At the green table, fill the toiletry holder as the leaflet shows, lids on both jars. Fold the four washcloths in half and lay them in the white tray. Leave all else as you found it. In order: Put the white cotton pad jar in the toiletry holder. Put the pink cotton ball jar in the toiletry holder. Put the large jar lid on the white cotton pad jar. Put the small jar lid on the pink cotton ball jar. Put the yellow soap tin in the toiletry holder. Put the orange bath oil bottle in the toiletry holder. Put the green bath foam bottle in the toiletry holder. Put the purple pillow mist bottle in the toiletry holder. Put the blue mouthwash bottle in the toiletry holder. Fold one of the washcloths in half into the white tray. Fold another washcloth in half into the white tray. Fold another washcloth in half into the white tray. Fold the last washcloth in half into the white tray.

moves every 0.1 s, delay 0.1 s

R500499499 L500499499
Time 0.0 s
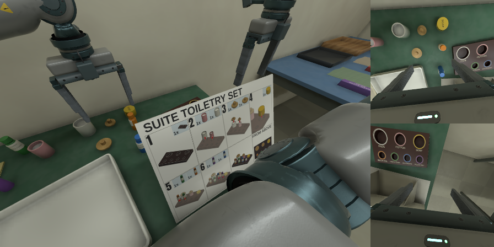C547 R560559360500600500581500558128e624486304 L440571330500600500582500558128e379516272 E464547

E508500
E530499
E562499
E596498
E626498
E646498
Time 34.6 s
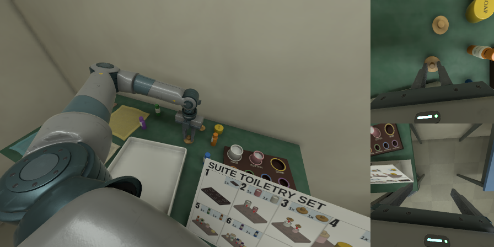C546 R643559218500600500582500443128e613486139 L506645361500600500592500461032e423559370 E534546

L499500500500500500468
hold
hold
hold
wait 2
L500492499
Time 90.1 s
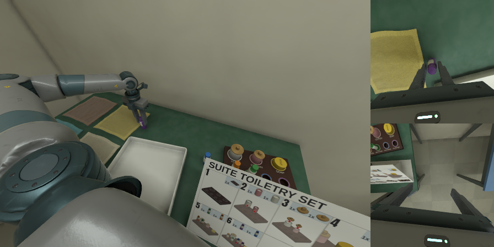C546 R644559219500600500582500443128e613486139 L437637386500600500592500461037e371553335 E534546

hold
L500499499500500500495
L500499499
L500499499500500500495
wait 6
L501499499
hold
hold
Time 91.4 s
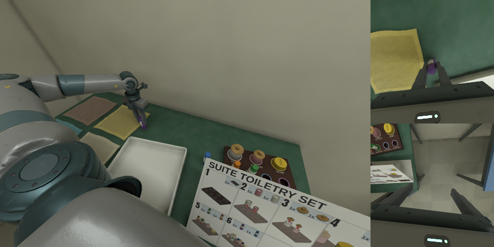C546 R644559219500600500582500443128e613486139 L437637386500600500592500461029e371553335 E534546

hold
hold
L500491498
L500482498
L500468498
L501456498
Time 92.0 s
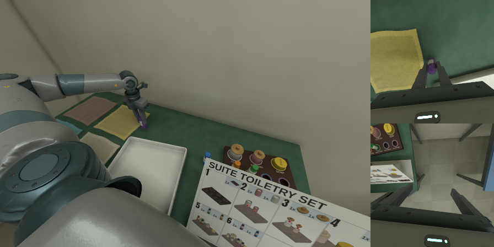C546 R644559219500600500582500443128e613486139 L437635385500600500592500461029e370553334 E534546

L503445497
L506439495
L518444489500502500500
L532455482500503500500
Re502500501 L547472475500505500500e521491524
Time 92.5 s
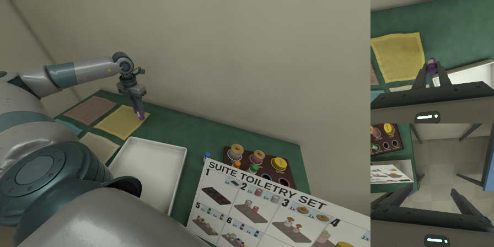C546 R644559219500600500582500443128e613486139 L440613383500600500592500460029e371551335 E534546

L555485472499506500500
L560494469499507500500
L562497468499507500500
L561499467500507500500
L560498468500507499500
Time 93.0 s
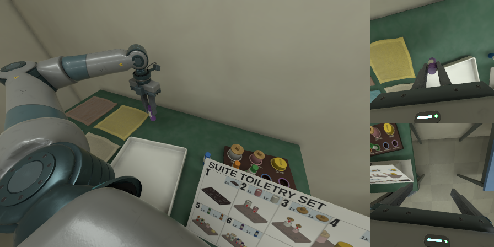C546 R644559219500600500582500443128e614487139 L463608372499600500588501453029e384547348 E534546

L560499468500507499500e548489535
L561498469499507499500
L561498469499507499500
L561498468499507499500
L560499468500507499500
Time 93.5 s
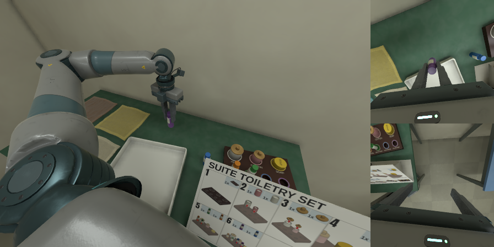C546 R644559218500600500582500443128e613487139 L488608360500600500583500444029e405544363 E534546

L560499468500507500500e569489527
L560498468500507500500
L560498469500507499500
L560498469500507499500
L559498469500507499500
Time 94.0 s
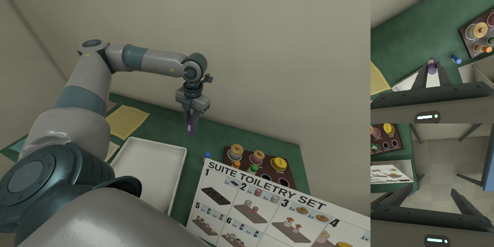C546 R643559218500600500582500443128e613487139 L512608347499600500577501436029e434540372 E534546

L560498469500506499500e574495507
L560498469500506499500e575494502
L560498469500507499500e574495498
L560498469500507499500e573497494
L559499469500507499500e571497490
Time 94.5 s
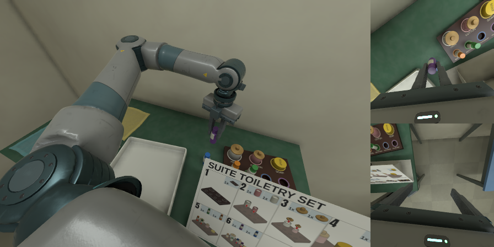C546 R643559218500600500582500443128e613487139 L537607335499600500571501429029e465538373 E534546

L559499469500507499500
L559498469500507499500
L559498469500507499500
L559498469500507499500
L559499469500507499500
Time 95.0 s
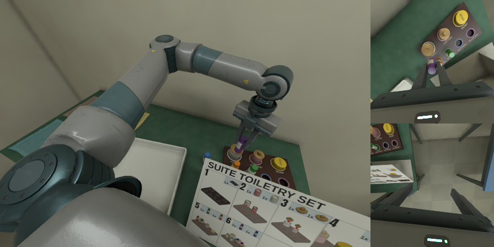C546 R643559218500600500582500443128e613487139 L561607322499600500564501423029e492537366 E534546

L559498469500507499500e560500471
L559498469500506499500e558499468
L559498469500506499500
L559499470500507499500
L558500471500507499500
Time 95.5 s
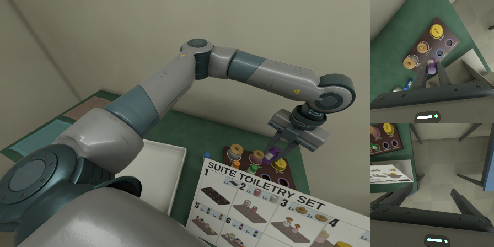C546 R643559218500600500582500443128e612486139 L586607309499600500556500417029e516537353 E534546

L554504472500506499500
L543514478500505499500
L529526485
L515536493
L505540498
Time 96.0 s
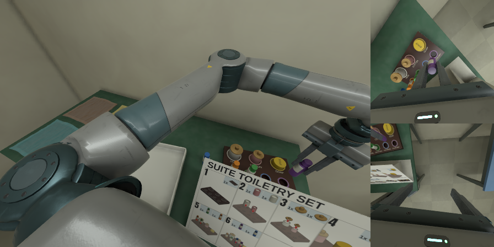C546 R643559219500600500582500443128e612486139 L605612300499600500550500413029e530543341 E534546

L500536499
L499529500
L498521500
L499515500
L498508500
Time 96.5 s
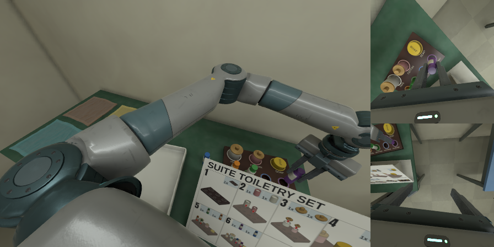C546 R643559218500600500582500443128e612486139 L606625300500600500550500413029e531550341 E534546

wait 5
L498499500
hold
hold
L498503500
L498506500
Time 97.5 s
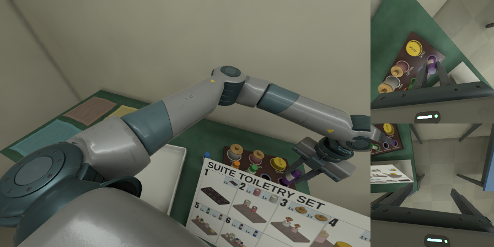C546 R643559219500600500582500443128e612486139 L605627300500600500550500413029e531551341 E534546

L498510500
L498512500
L498513500
L499513500
L499513500
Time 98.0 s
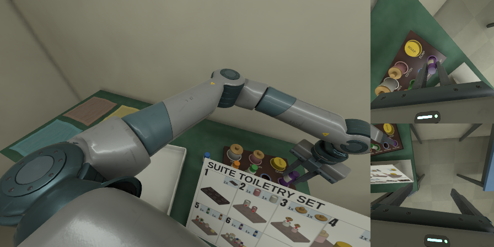C546 R643559219500600500582500443128e612486139 L605632300500600500550500413029e531554341 E534546

L499512500
L498508499
hold
hold
L499499500
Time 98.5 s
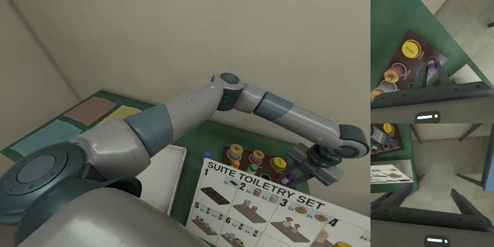C546 R643559219500600500582500443128e612486139 L605636300500600500550500413029e531556341 E534546

hold
hold
L499499500500500500515
hold
hold
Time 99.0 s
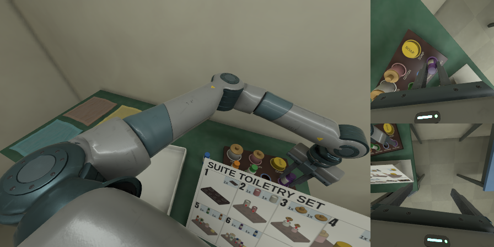C546 R643559219500600500582500443128e612486139 L605636300500600500550500413045e531556341 E534546

hold
hold
hold
L498492500
L499482500
L499468500
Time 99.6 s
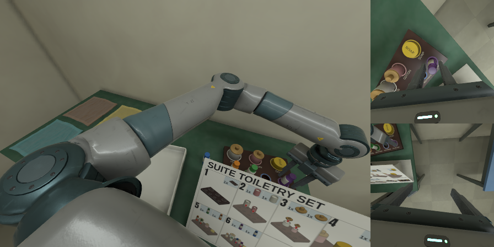C546 R643559219500600500582500443128e612486139 L605634300500600500550500413044e531555341 E534546

L498457500
L493448501
L486447503
L469458508
L453473514
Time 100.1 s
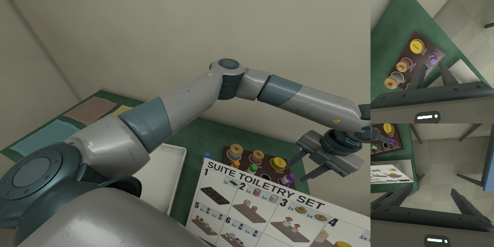C546 R643559219500600500582500443128e612486139 L602616301500600500550500413044e528544344 E534546

L440487519500500500500
L435495520e451491537
L433499520e448495536
L432501519e447497533
L432501519
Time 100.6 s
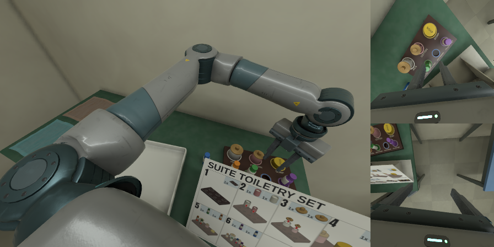C546 R643559218500600500582500443128e613487139 L577613309501600500550500413044e508540359 E534546

L432501520
L433501520
L433501520
L433501520
L432501520e433500518
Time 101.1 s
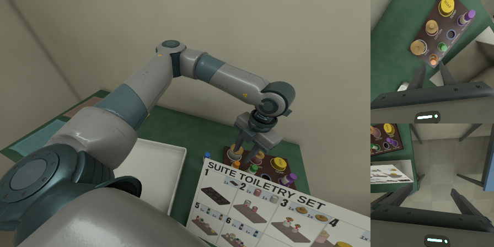C546 R643559218499600500582500443128e613487139 L551613317501600500550500413044e484541370 E534546

L433502520e432499514
L436505519
L448517515
L463530510
L480540505
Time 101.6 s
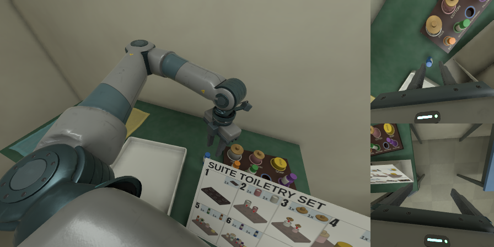C546 R643559218500600500582500443128e613487139 L528617324501600500550500413044e459543374 E534546

L491542502
L496540501
L498535500
L498530500
L499524499
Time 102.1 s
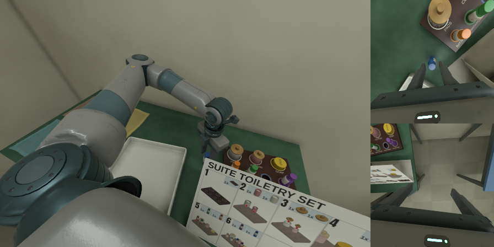C546 R643559218500600500582500443128e613487139 L526633325500600500550500413044e457555374 E534546

L499515500
hold
L499502500
L499500499500500500495
hold
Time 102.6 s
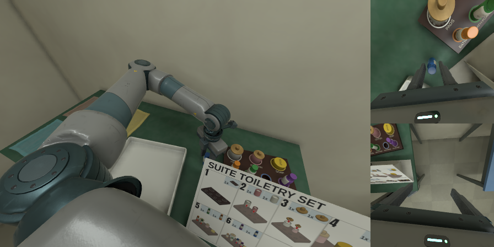C546 R643559218500600500582500443128e613487139 L526638325500600500550500413039e458558374 E534546

L499499500500500500495
hold
L499499500500500499495
Le499498500
L499499499500500500495
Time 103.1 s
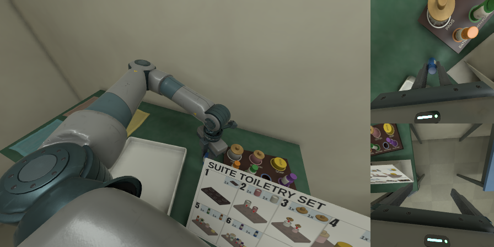C546 R643559218500600500582500443128e613487139 L526637325500600500550500413030e457558374 E534546

hold
hold
L499500500
hold
hold
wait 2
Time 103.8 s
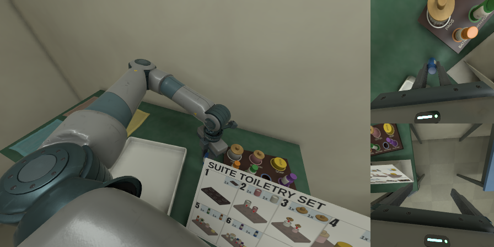C546 R643559218500600500582500443128e613487139 L526637325500600500550500413029e458557374 E534546

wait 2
L499493500
L499484500
L499469499
L500457498
L501445497e500462500
L505440497e505457498
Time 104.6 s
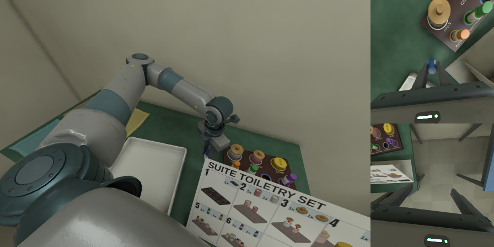C546 R643559218500600500582500443128e613487139 L526626325500600500550500413029e458549374 E534546

L518444493
L533454488
L548471483
L557484481
L562493480e566494485
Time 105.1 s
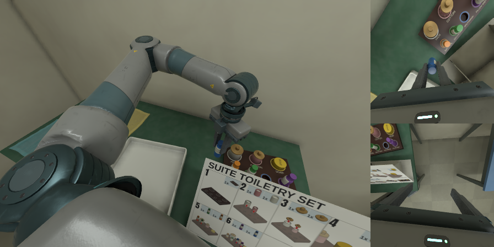C546 R643559218500600500582500443128e613487139 L540609320499600500550500413029e473538372 E534546

L563496479e565495482
L563497479
L563497479
L563497480
L563498480
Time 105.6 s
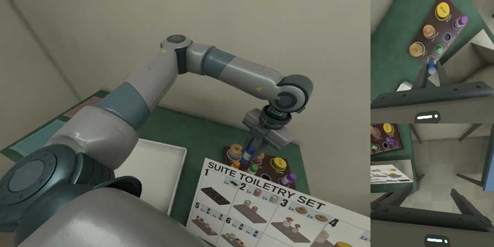C546 R643559218500600500582500443128e613487139 L566608312499600500550500413029e499536363 E534546

L561500481
L557504482
L544514486
L530526491
L515536495
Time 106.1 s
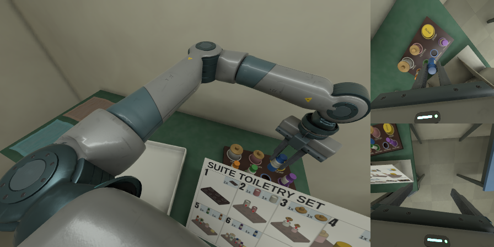C546 R643559218500600500582500443128e612487139 L587611305499600500549500413029e517540353 E534546

L505540499e507522497
L500536499
L499529500
L499521500
L499515500
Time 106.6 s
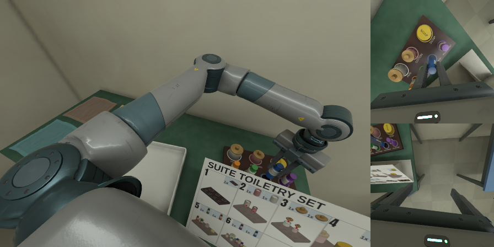C546 R643559218500600500582500443128e612486139 L589625304499600500550500413029e519547352 E534546

hold
L498504500
hold
hold
hold
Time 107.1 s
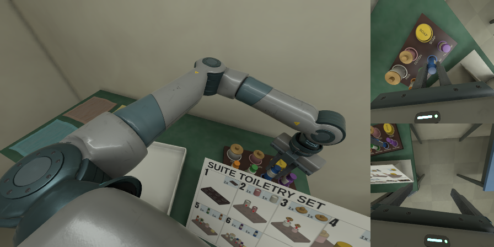C546 R643559218500600500582500443128e612486139 L589627305500600500550500413029e519549352 E534546

L498502500
L498506500
L498510500
L498512499
L499512499
L499512499
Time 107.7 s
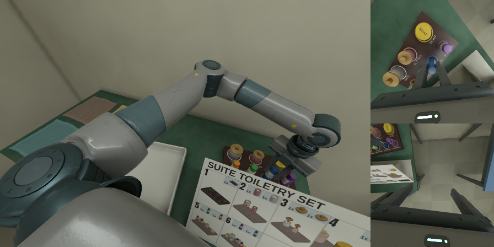C546 R643559218500600500582500443128e612486139 L588631305499600500550500413029e519551352 E534546

L499512500
L499512500
hold
hold
hold
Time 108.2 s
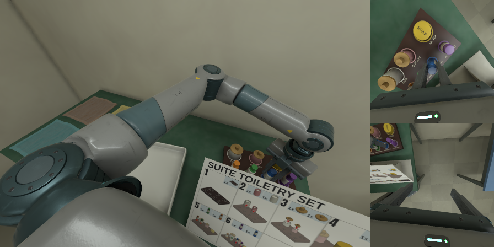C546 R643559218500600500582500443128e612486139 L589635305500600500550500413029e519554352 E534546

L498501500500500499515
hold
L499500500
hold
hold
hold
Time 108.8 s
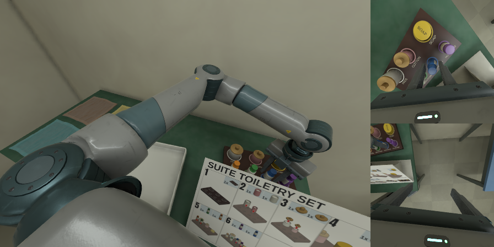C546 R643559218500600500582500443128e612486139 L589636305500600500550500413044e519554352 E534546

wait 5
L498492499
L498484499
L499472500
L499463500
L499454500
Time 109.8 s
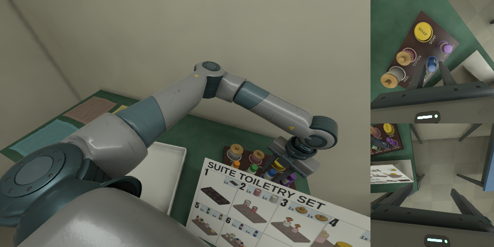C546 R643559218500600500582500443128e612486139 L589629305500600500550500413044e519550352 E534546

L497449501
L493448508500498500500
L488450517500496500500
L481458530500492501500
L476466540500490501500
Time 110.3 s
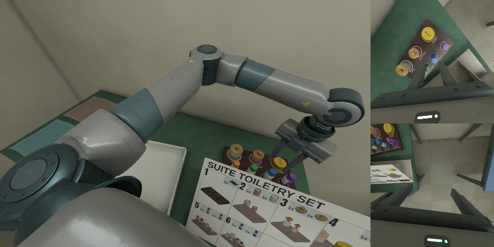C546 R643559219500600500582500443128e612486139 L586609309501600500553500415044e513538355 E534546

L472473546500488500500
L471477547500488500500
L473479544500489500500
L476482538500490500500
L481486529500492500500e477491509
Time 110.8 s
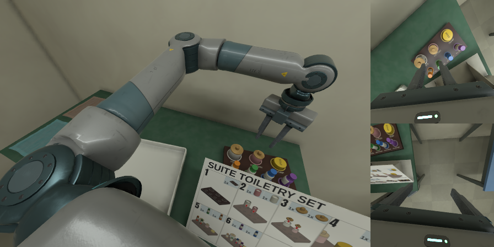C546 R643559218500600500582500443128e613487139 L576600327501600500566499425044e498533363 E534546

L486490521
L491494512501497501500
hold
hold
L499499500500500500500
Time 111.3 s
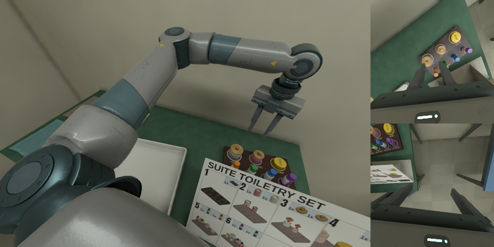C546 R643559218500600500582500443128e613487139 L572597333500600500569500428044e493531365 E534546

hold
hold
R498497500 L498497500
R498490500e501490503 L498491500e501492500
R498481500e501481502 L498481500e501483500
R498471499e500472502 L499471499e501474499
